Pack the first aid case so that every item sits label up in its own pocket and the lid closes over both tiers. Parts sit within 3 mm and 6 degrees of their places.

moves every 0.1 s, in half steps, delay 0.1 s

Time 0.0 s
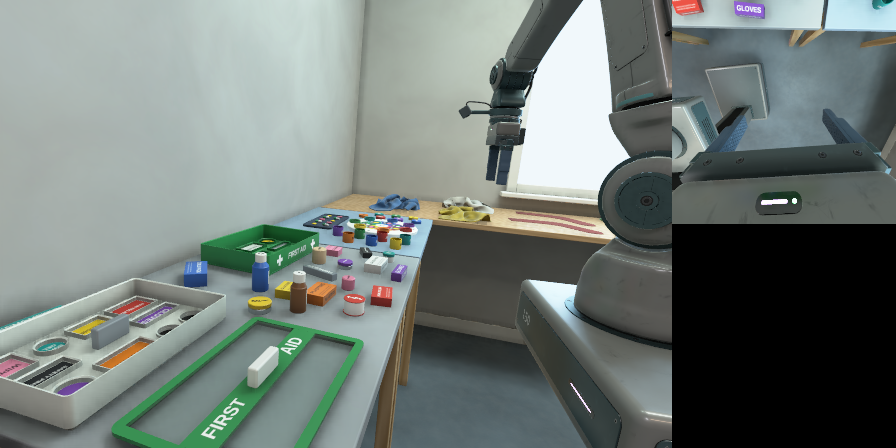C512 R592517469500600500520500598110e590420390

hold
B501500495
B504500483
B508500466
R500500500 B512499450
R501500502 B516499438
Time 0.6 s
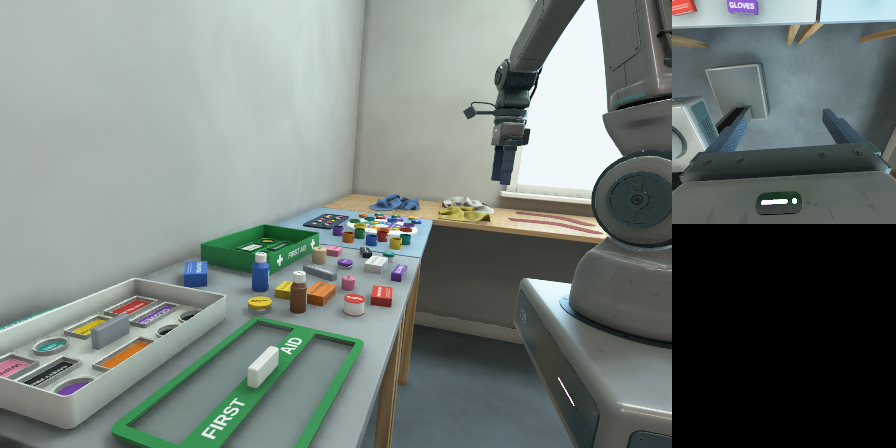C512 R599517471500600500528500596110e590420392

R503500500 B518499431
B518499428
B517499429
B516499435
B514499445
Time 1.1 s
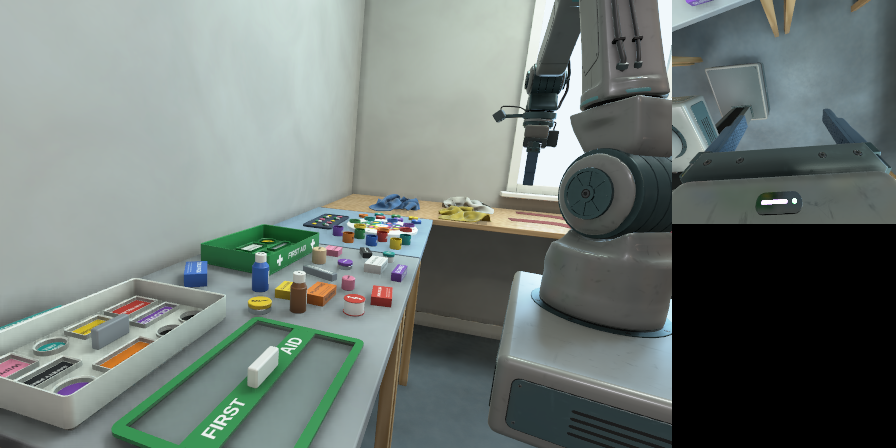C512 R618517475500600500551500586110e590420401

B510499459
R500500500 B506500475
R500500500 B503500494
R497500501 B506500513
B514500533
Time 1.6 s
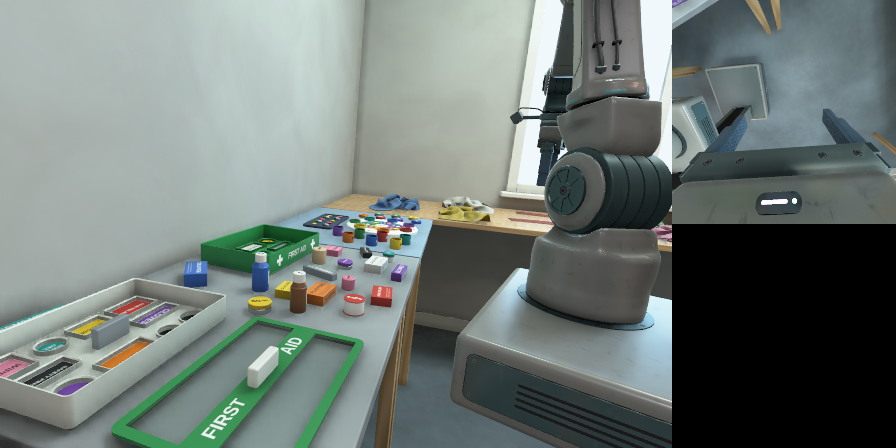C512 R624517476500600500558500582110e589420404

R495500501 B523501551
B528501563
B530502565
B527501558
B521501546
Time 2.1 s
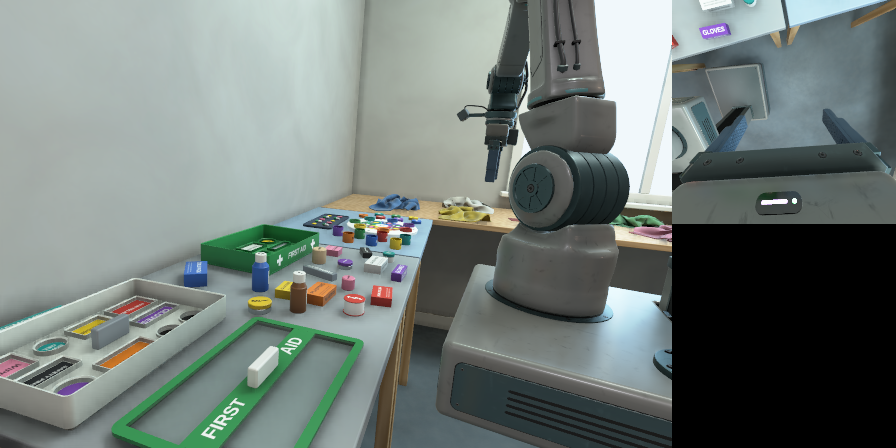C512 R588517485500600500540500592110e570420407

B512500527
hold
R504500499
hold
hold
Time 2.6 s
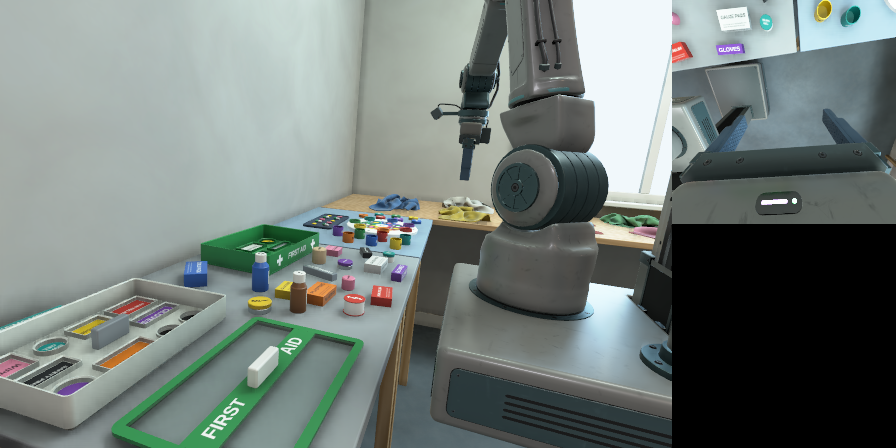C512 R581517485500600500535500594110e566420408

hold
hold
R489510497500500500482
R473522495
R449540491
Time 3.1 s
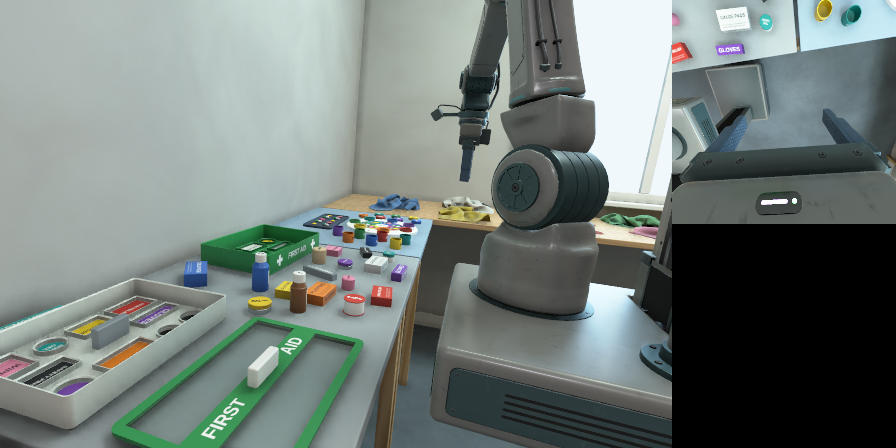C512 R578519485500600500535500594092e566420408

R431556486
R415570485
R408576483
R404580482
R405578480
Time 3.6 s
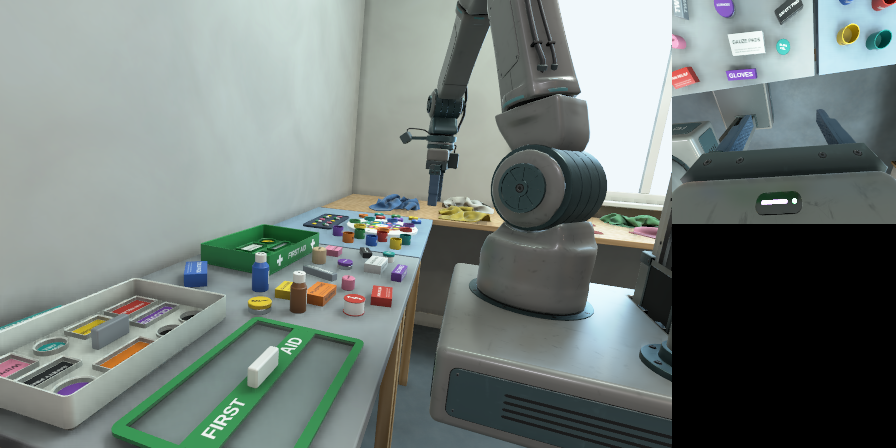C512 R557537481500600500535500594092e557423413

R407576482
R408576483
R417568483
R431556486
R452538491501500501500
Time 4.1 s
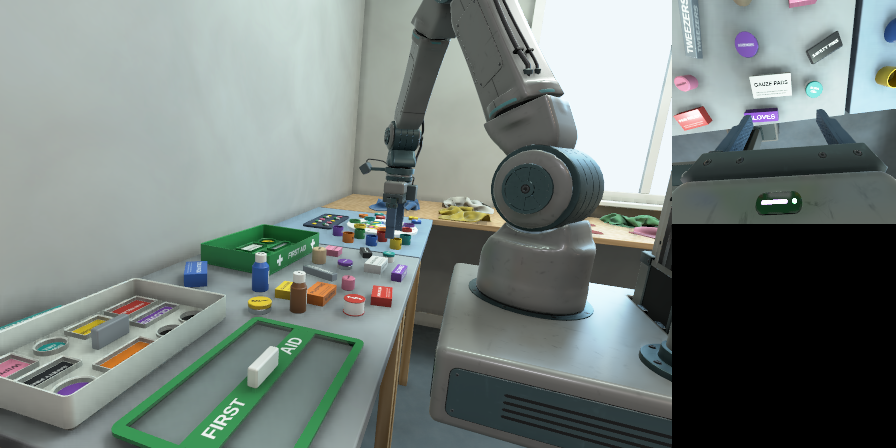C512 R535556476500600499535500594092e544429421

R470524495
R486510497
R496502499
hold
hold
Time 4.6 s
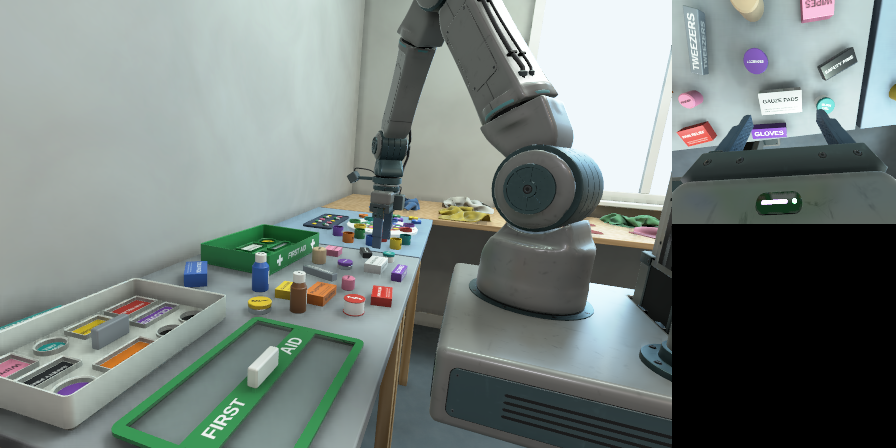C512 R531559475500600500535500594092e542431422

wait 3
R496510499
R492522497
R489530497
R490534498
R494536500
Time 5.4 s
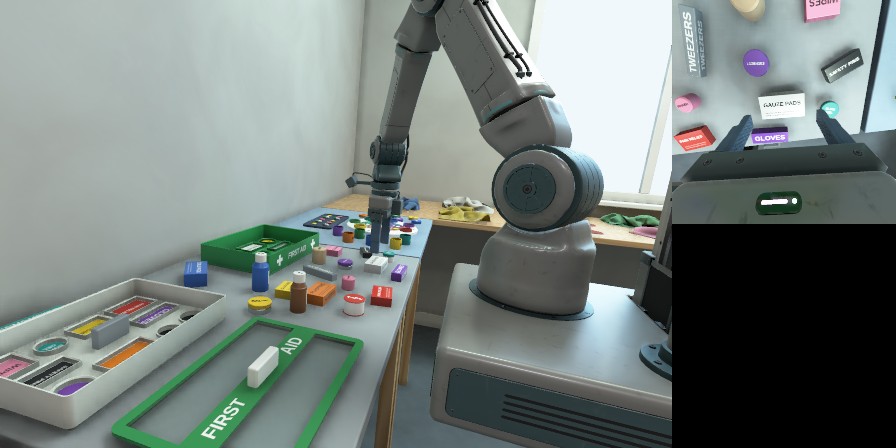C512 R529564475500600500535500594092e539434425

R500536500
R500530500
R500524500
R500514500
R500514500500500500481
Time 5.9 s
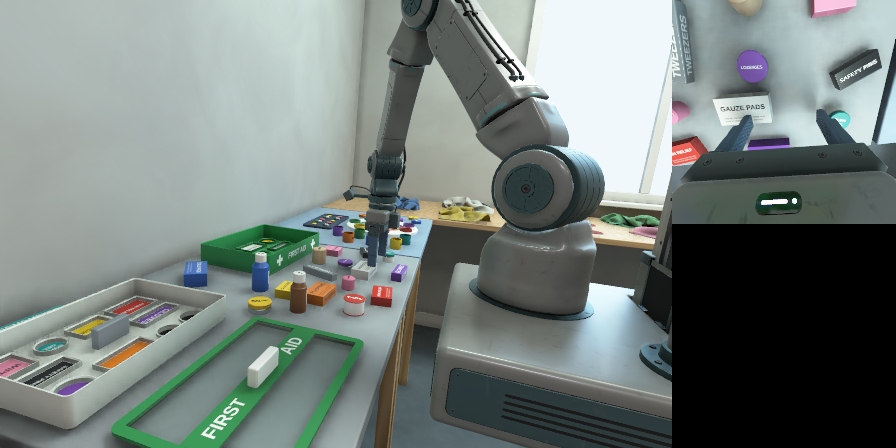C512 R529570475499600499535501594092e538437430

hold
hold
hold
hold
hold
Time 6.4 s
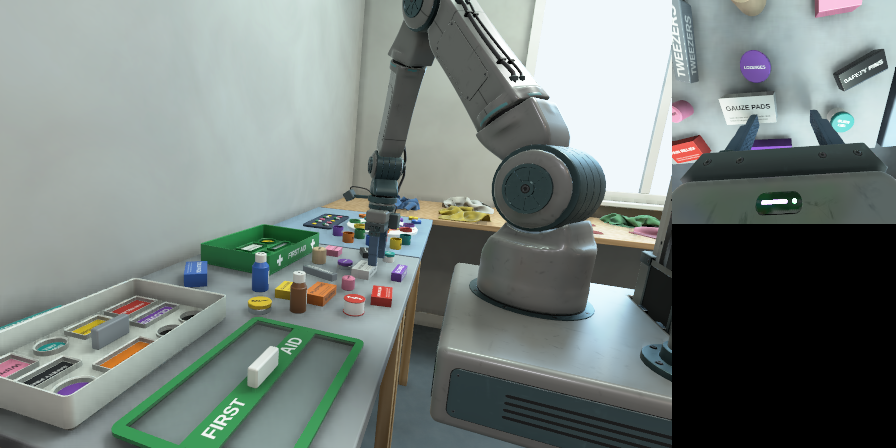C512 R528571474499600497535503594074e538437430

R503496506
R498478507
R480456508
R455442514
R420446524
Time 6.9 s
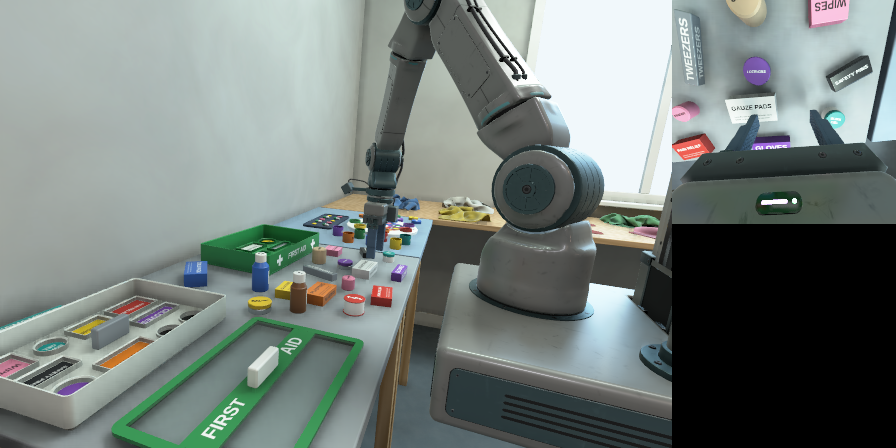C512 R524563476499600499535501593073e538434425

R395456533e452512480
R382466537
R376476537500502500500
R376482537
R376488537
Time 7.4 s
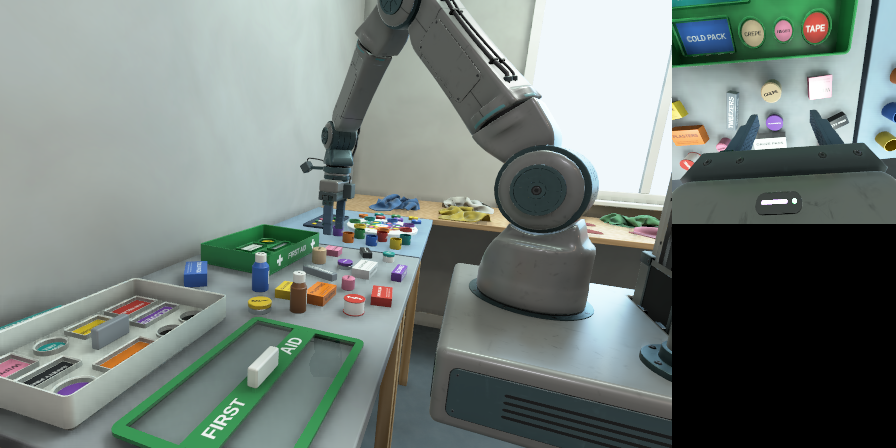C512 R494554485500600499536501593073e524441423

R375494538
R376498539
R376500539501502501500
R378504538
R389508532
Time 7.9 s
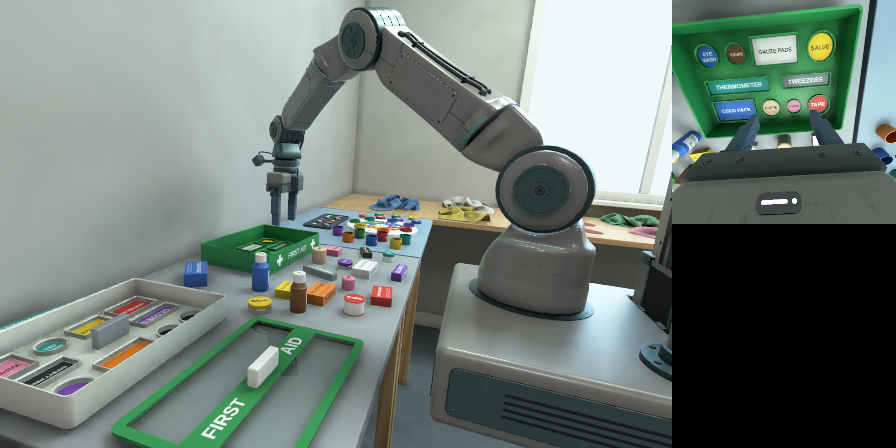C512 R462554495500600499537500593073e509460430

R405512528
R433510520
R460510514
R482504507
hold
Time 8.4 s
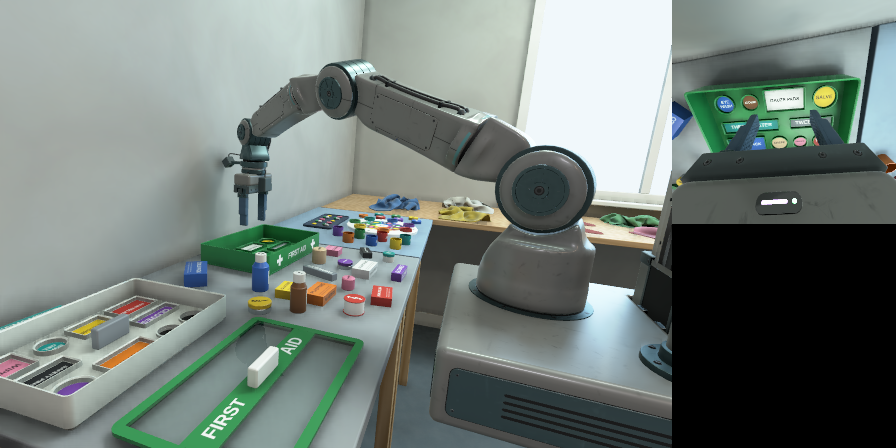C512 R446556499500600500537500593073e503476435

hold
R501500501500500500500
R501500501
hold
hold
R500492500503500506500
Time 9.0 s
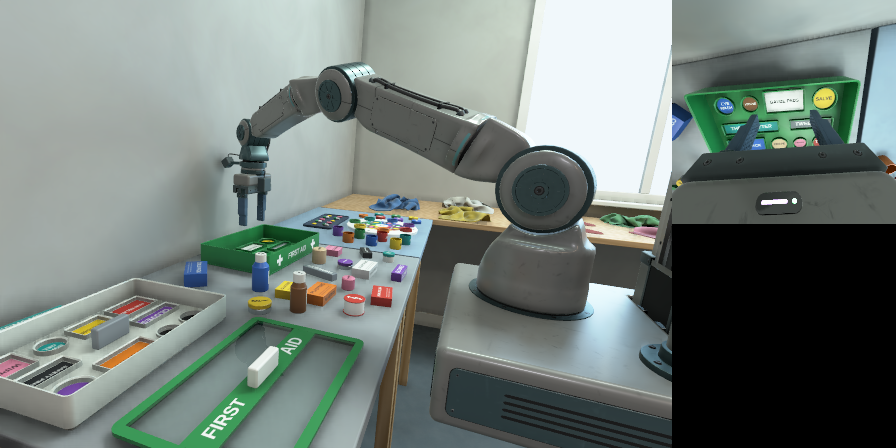C512 R446556499500600500537501593073e503476436

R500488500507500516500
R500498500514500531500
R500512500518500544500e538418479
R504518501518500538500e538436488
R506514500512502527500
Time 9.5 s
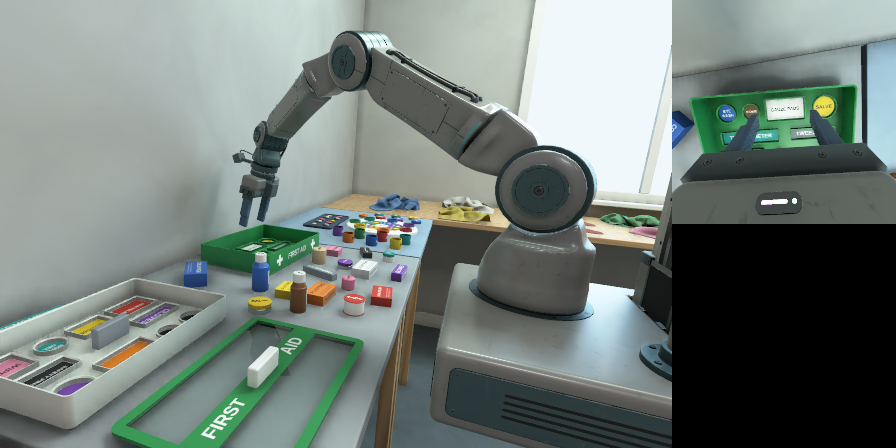C512 R446557499473596511537500593073e510460432

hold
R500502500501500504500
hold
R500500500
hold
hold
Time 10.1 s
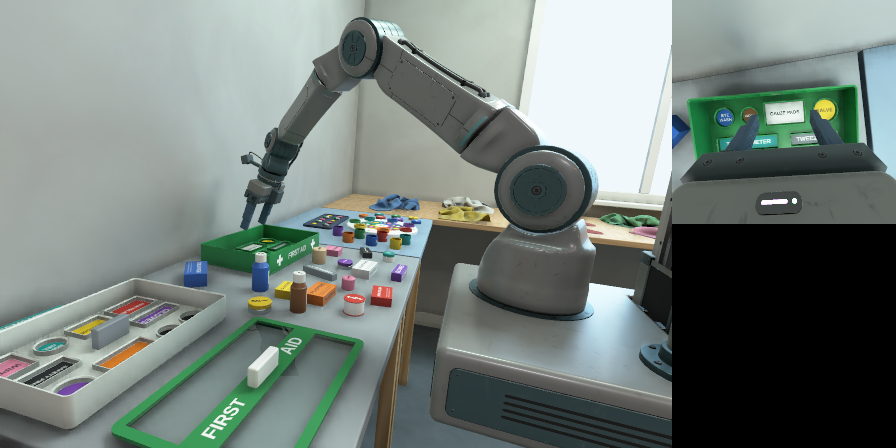C512 R446558499468594513538500593073e512458432

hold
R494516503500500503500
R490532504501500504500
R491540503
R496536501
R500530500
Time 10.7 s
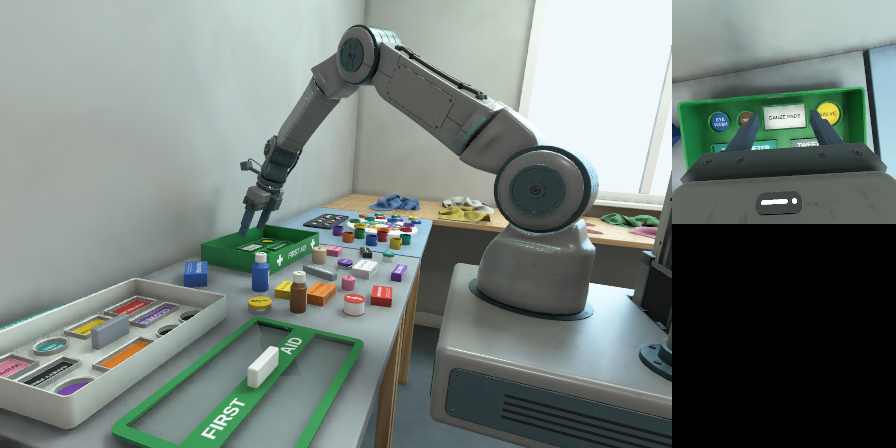C512 R445565500466593514538500593073e511462435

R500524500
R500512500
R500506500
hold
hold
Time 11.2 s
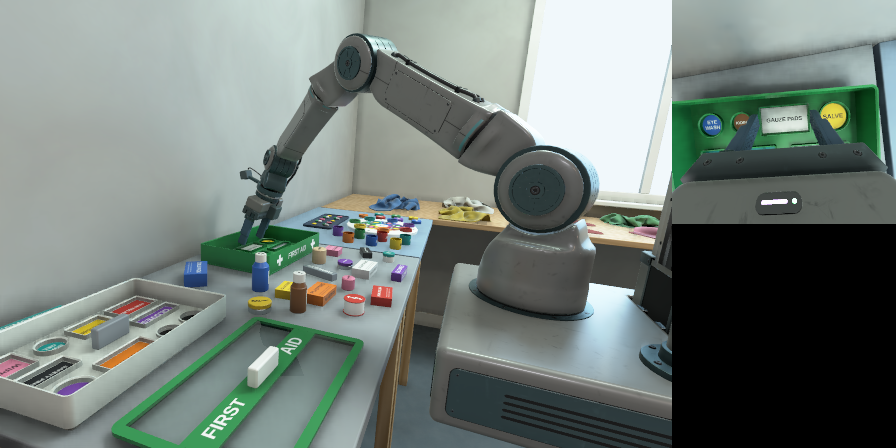C512 R445569500466593514538500593073e511464436

hold
R500500500500500500511
hold
hold
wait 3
R501484499
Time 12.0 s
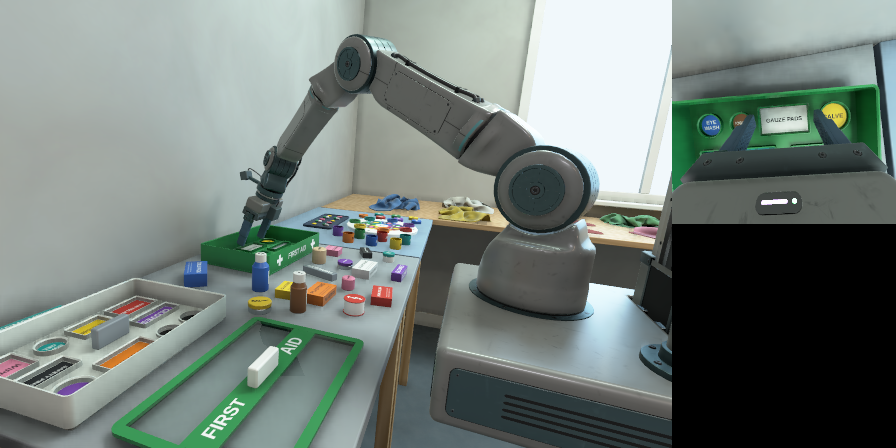C512 R445569500466593514538500593084e511464436

R503468497500498500468
R520458492499498499500
R544462482497498494500
R582472467493498484500
R614480453490496476500
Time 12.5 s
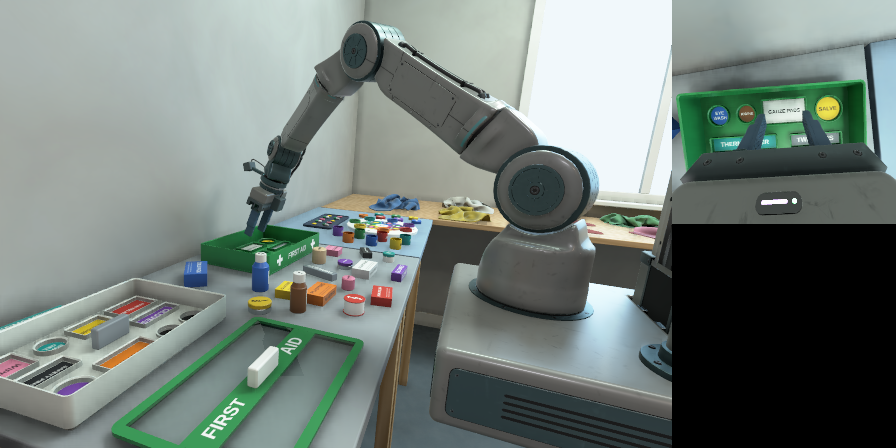C512 R451561497468594512536500593052e516455432

R631490445488494467500
R635498444486492463500
R625504448488494467500
R608508456490494476500e510474476
R578510469493496484500e506484483
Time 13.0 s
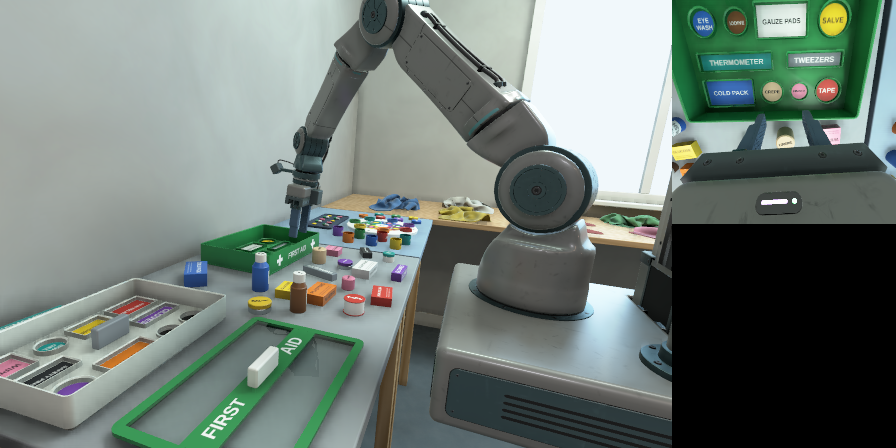C512 R484560484494600502532500595052e522444425

R547510482496498490500e504492493
R523506492
hold
hold
hold
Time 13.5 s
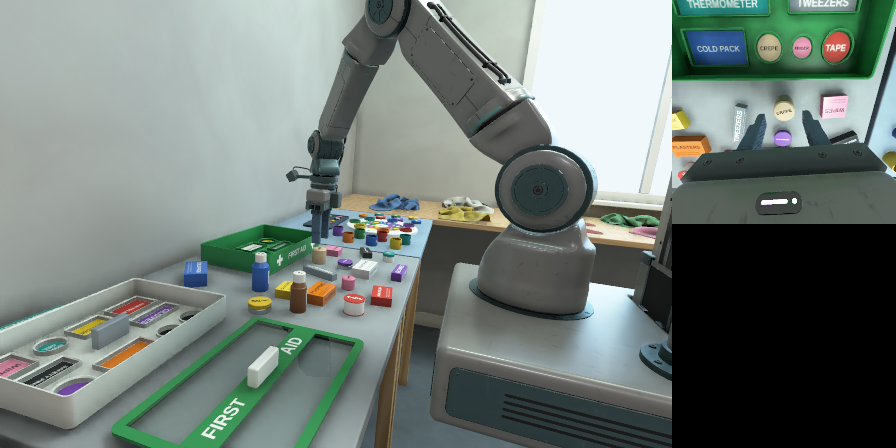C512 R493561481500600499530501595052e522442424

hold
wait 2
R500510500
R500522500
R500532500
R500532500
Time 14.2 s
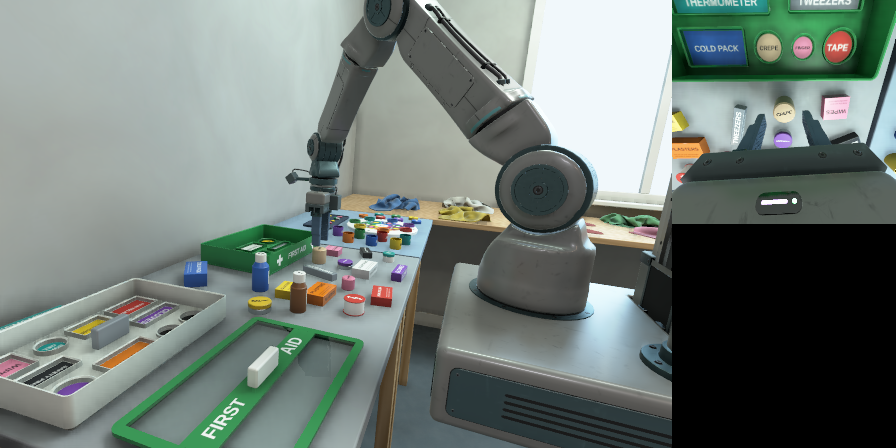C512 R493564481500600499530501595052e521444425

R500530500
R500526500
R500516500
hold
hold
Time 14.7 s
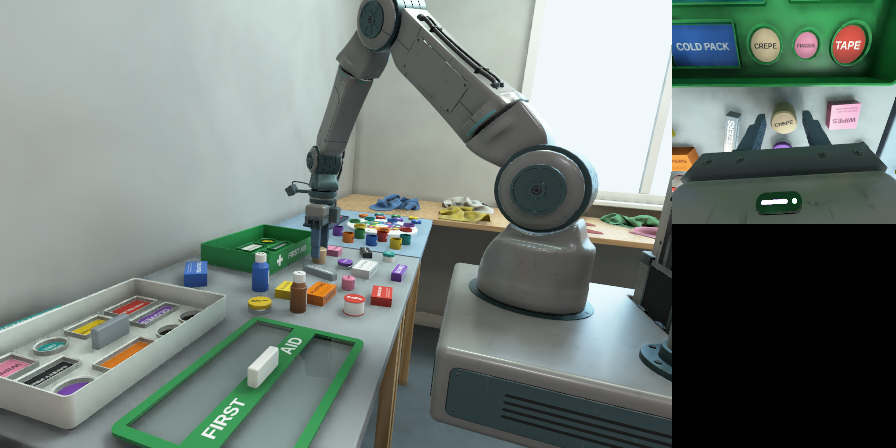C512 R493570481500600499530501595052e520447427

R500498500500500500481
hold
hold
R500500500
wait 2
R500486500
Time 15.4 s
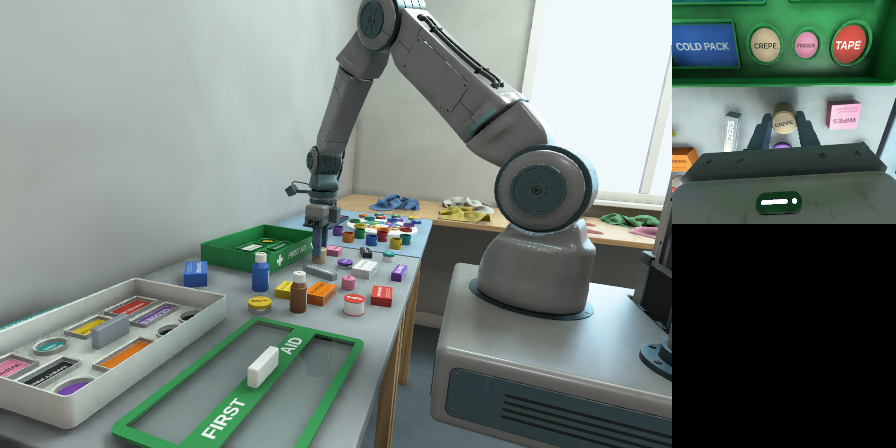C512 R493570481500600499530501595034e520447427

R497466500
R486440503500502500500
R470426504
R449434508500506500500
R431456512500508500500
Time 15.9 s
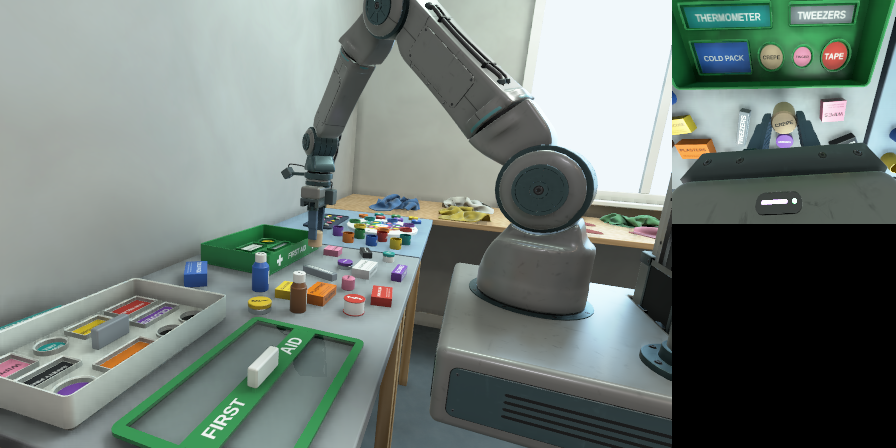C512 R487556482500600499532501595034e521442422

R418486513500508500500
R419508512500508500500
R440518508
R465518507501504501500
R486510503
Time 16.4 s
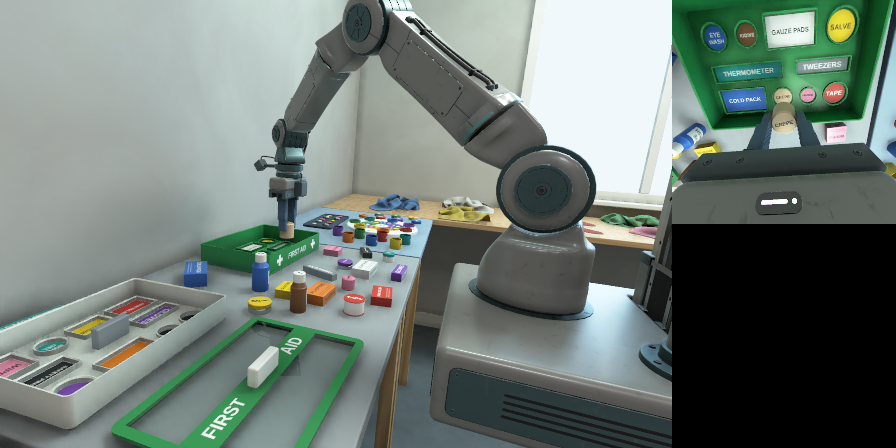C512 R470557484500600499538500593034e513451424

R496502501
hold
hold
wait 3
R500518500
R500536500
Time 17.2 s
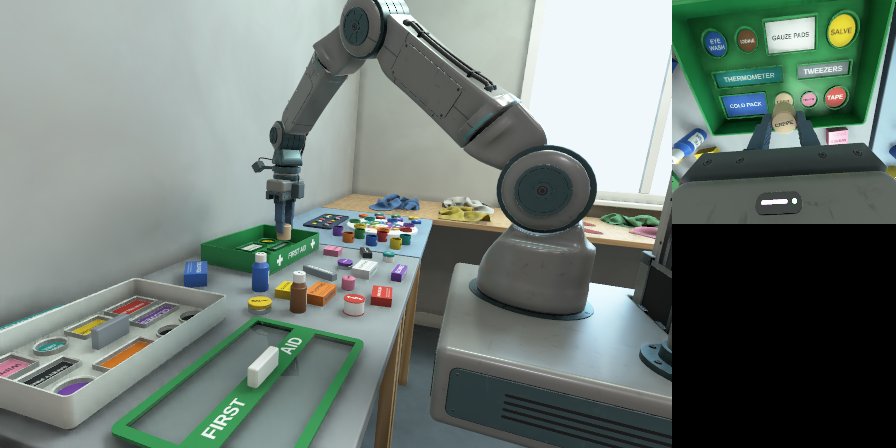C512 R469558484500600500538500592034e512451424

R500546500499498499500
R500542500
R500532500
R500522500
R500512500
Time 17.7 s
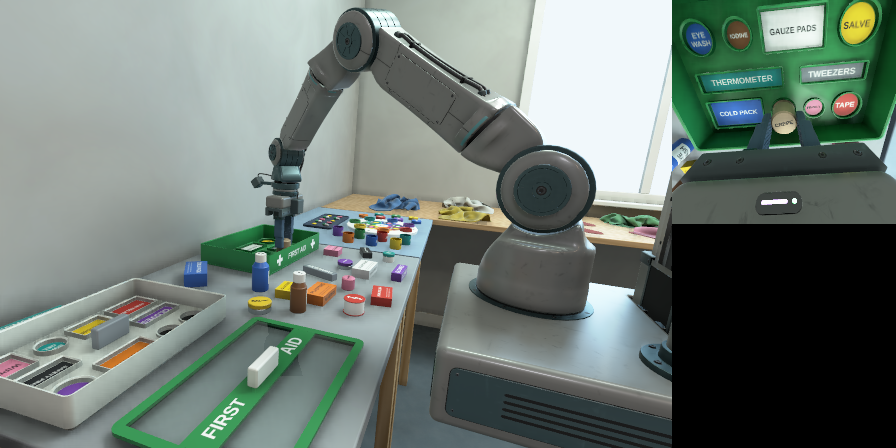C512 R469568484500600499537501593034e510456427

R500508500
hold
hold
hold
R500500500500500500510
hold
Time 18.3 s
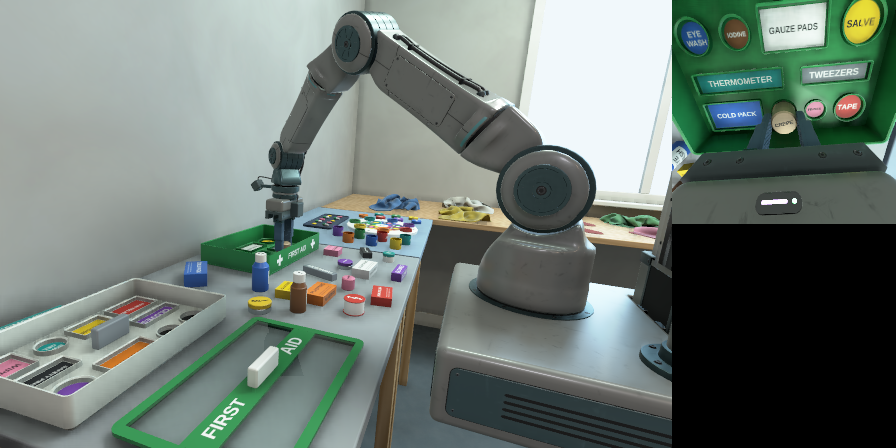C512 R469569484500600499537501593037e509457427

hold
hold
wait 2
R500484500
R501468499
R506458494
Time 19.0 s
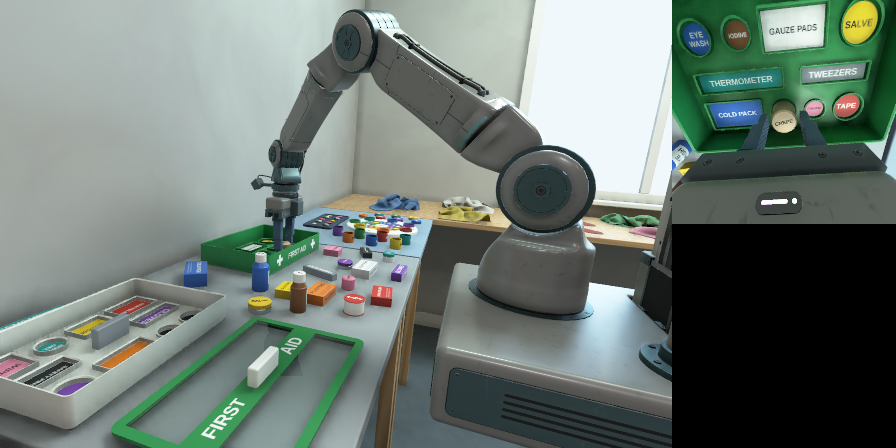C512 R469566484500600499537501593044e510455426

R513460485500502500492
R532472464500510500500e515458463
R552488438500516500500
R570504417500524500500
R578516411500530500500
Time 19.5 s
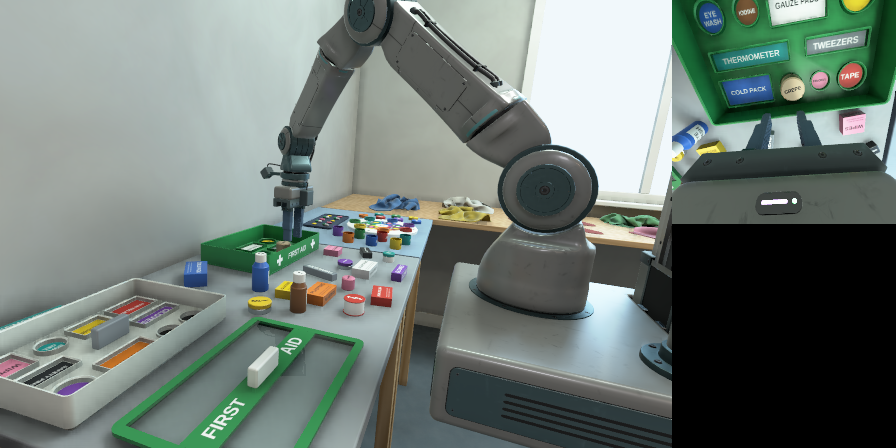C512 R479560472500600500547500588036e516444417

R573522415500526500500
R560524427500520497500
R542522451499512499500
R523518472499506499500
R511510489
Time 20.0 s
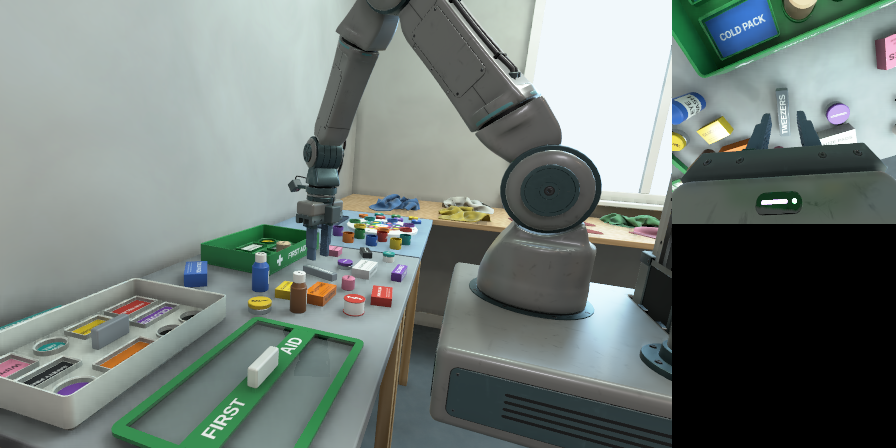C512 R493566456500600500561500579036e520437410

hold
hold
hold
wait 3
R500512500
R500526500500502500500
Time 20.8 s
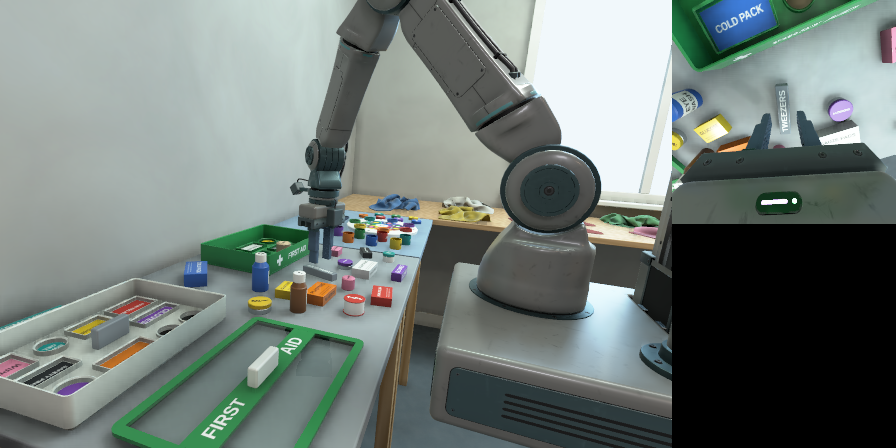C512 R494567456501600499561500579036e520438411

R500534500
R501532499
R501520499
hold
hold
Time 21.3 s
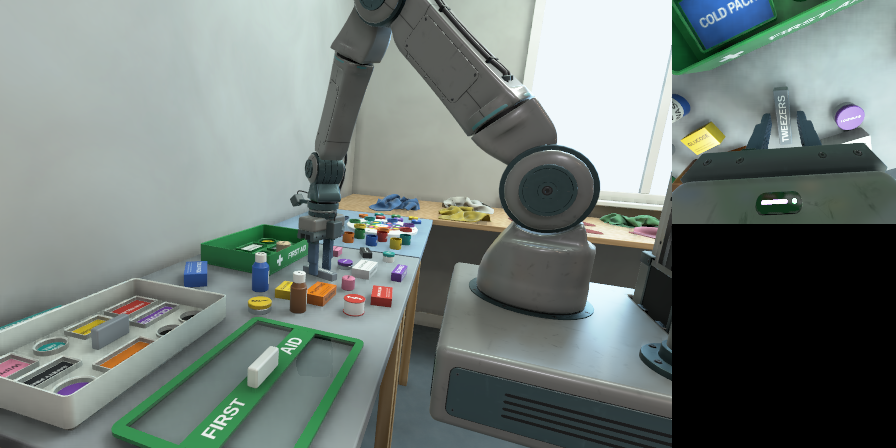C512 R494573456501600499561500579036e517441414

R500498500501500501481
hold
R500500500
hold
hold
R500500500500500500497
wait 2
R499484501
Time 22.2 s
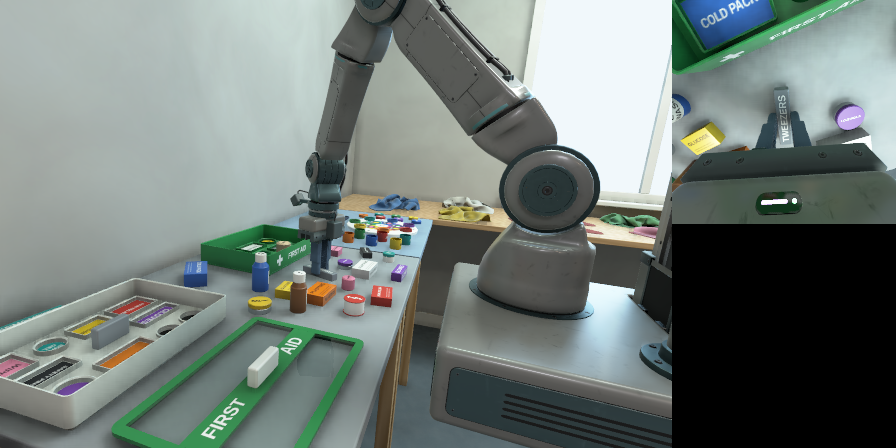C512 R494573456500600500562500579019e517441414

R496466507
R486444525500510500500
R474432548500522500500
R459440567500540500500
R452456580499556499500
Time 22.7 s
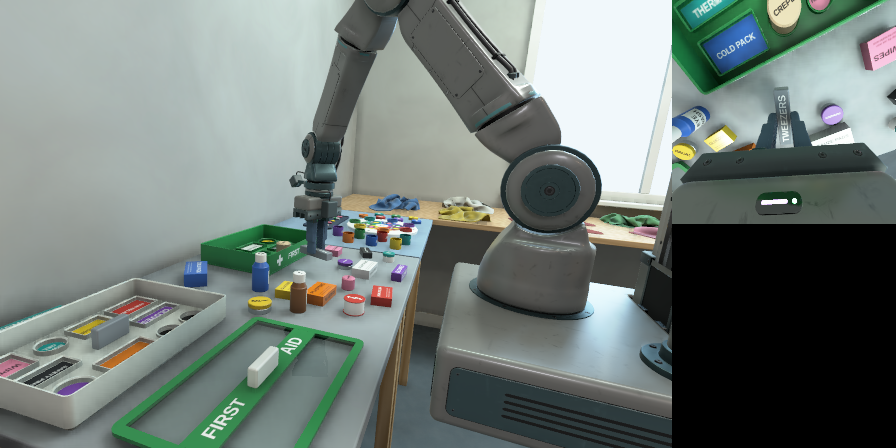C512 R489560465500600500573500568019e519438411

R451474584499568499500
R454484581500570500500
R455492577501570501500
R457498576501570501500e457562528
R455504580501572501500
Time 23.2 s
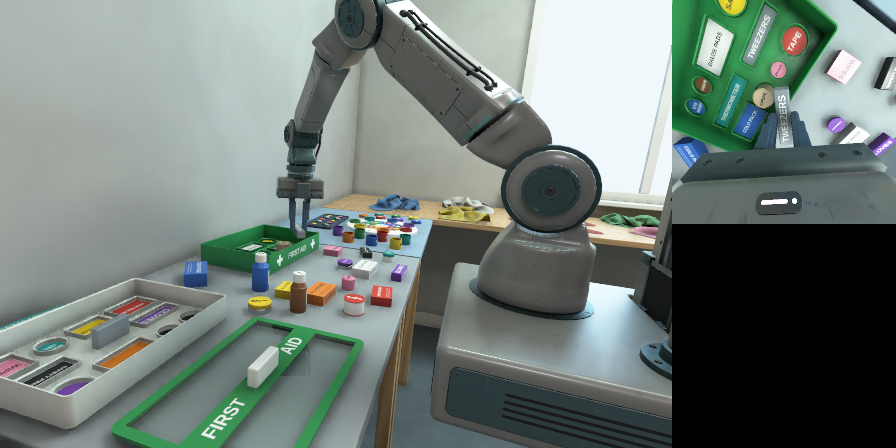C512 R476556486500600499599500512019e507452417

R454508581500570500500
R454512581500560500500
R455516574501548501500
R467516555501530501500
R480514534501514501500
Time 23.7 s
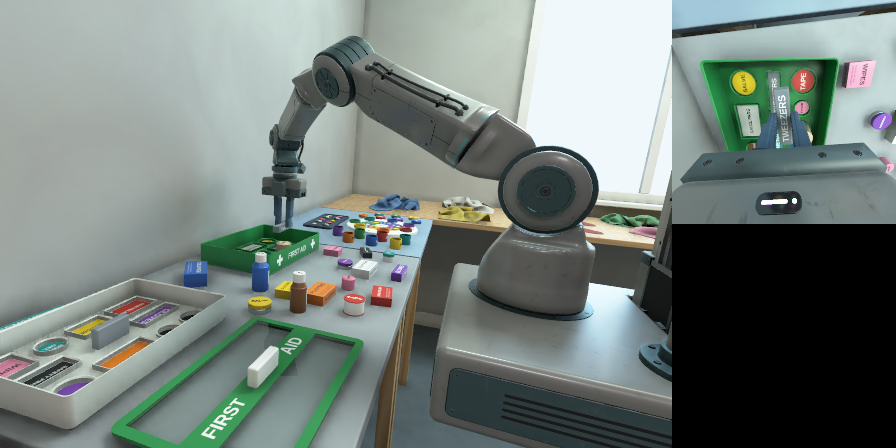C512 R465559505501600499593499464019e501472430

R493508515
R499502504
hold
hold
hold
hold
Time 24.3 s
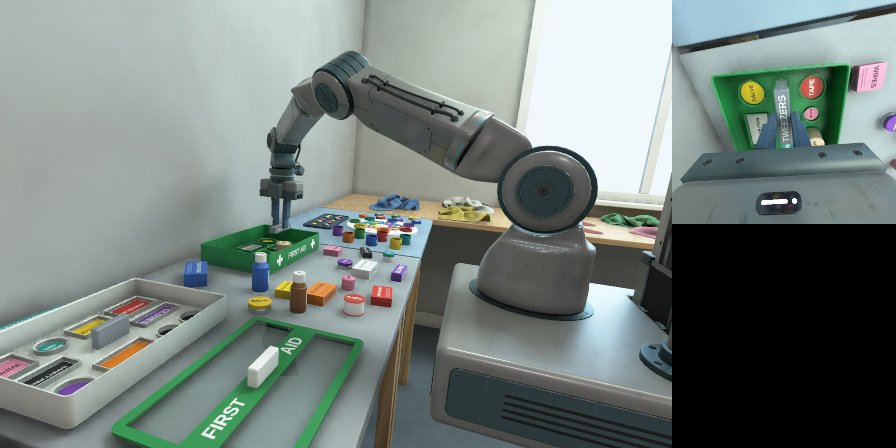C512 R464560507500600499593500463019e501474432

hold
R499518501
R499536501
R499546501
R500542500
R500534500
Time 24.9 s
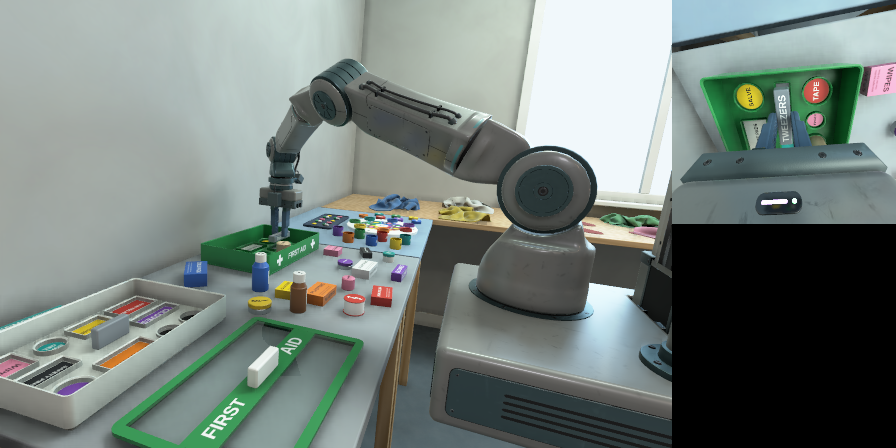C512 R464568507500600499593500463019e500479433

R500524500
R500514500
R500506500
R500502500
hold
hold
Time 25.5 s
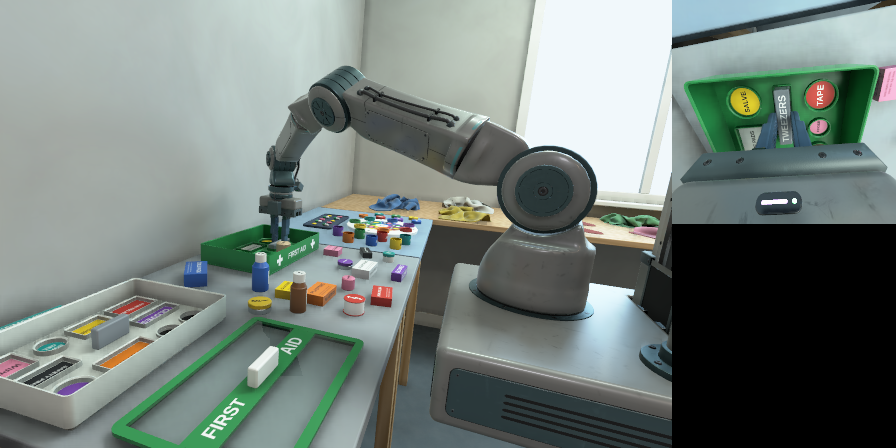C512 R464572507500600499593500463019e500480434

R500500500500500500509
hold
hold
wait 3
R500482500
R504464496500500500540
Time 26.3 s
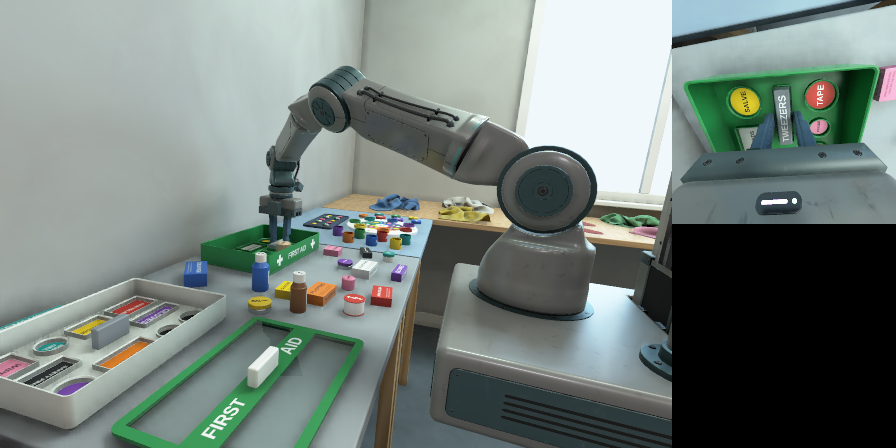C512 R464571507500600499593500463028e500480434

R519448485500494500540
R540446469500484500540
R561454454500464500524e519414454
R579468440500444500500
R583484436500432500500
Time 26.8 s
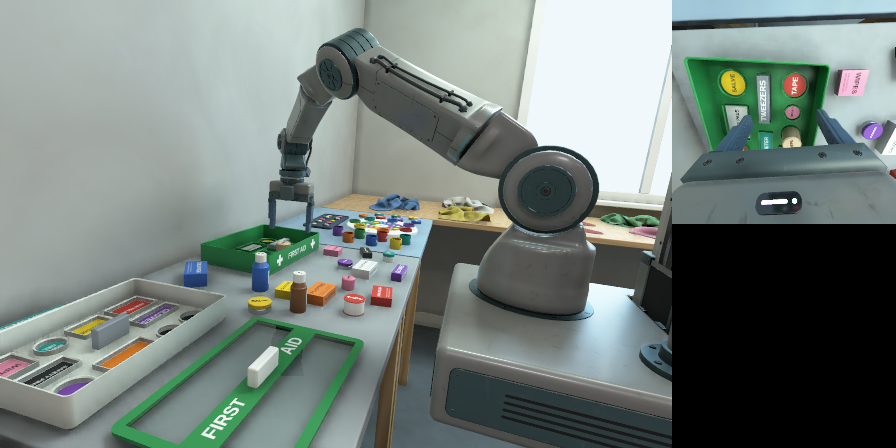C512 R475559498499600500599501486092e504461425

R580494439499428499500
R576502443499428499500
R573504446500426500500
R573506446500426500500
R573510446500426497500
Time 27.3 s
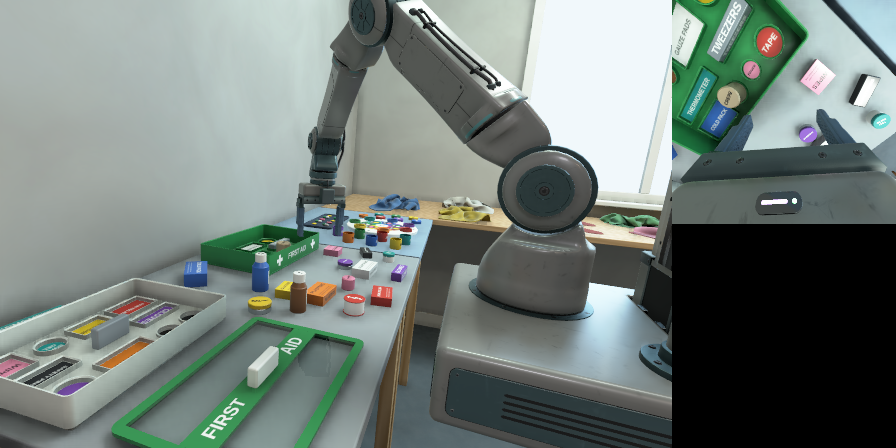C512 R496559483499600500586501550092e519443420

R574514444500426497500
R579516440500428500500
R581518440500436500500
R574520444499448499500
R554516458499468499500
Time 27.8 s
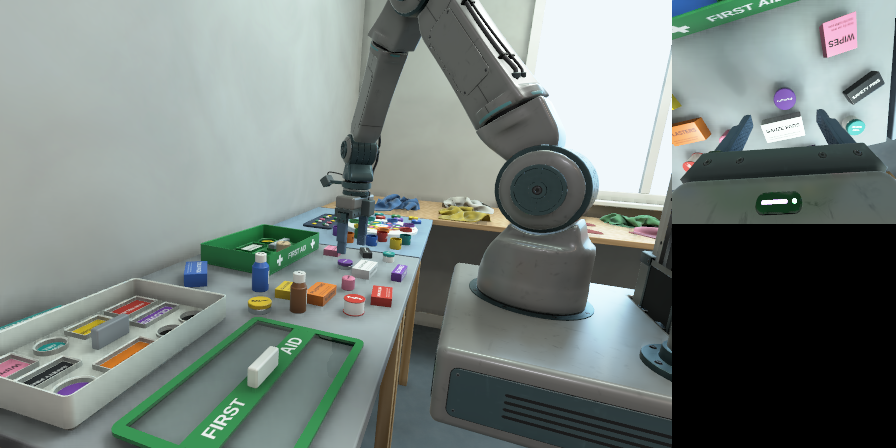C512 R516564468500600500543500590092e533433419

R536510474500484500500
R519506488
R504502496
hold
hold
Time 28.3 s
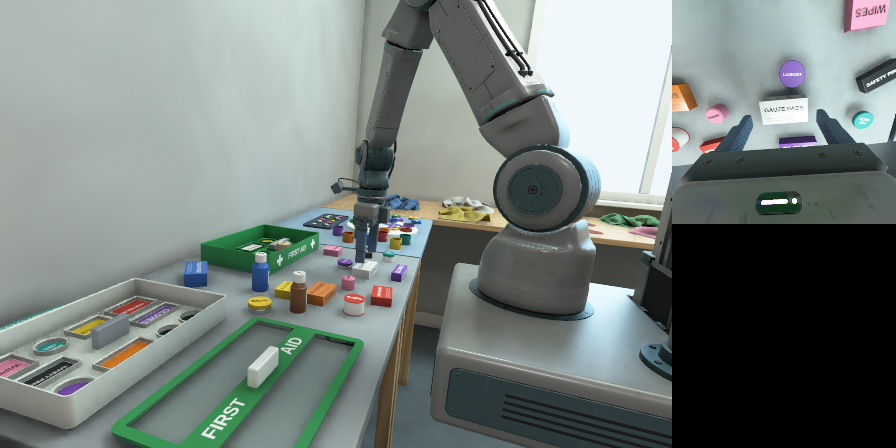C512 R520565464500600500536500593092e536432419

hold
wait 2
R500512500499500499500
R500526500
R501534501
R503530500
